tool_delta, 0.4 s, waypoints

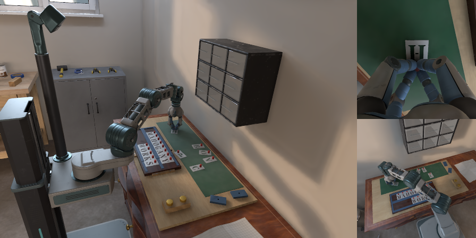R 9 738 1422, 0 100 0, -66 0 75, 7, tips 0 -12 157, 13 0 158, 0 14 157, -13 0 158. Base. Camera 775, 2 43 90, 100 -4 0

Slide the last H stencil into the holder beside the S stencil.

R501499486500500500493t500508496i487500494m500490495r514500493
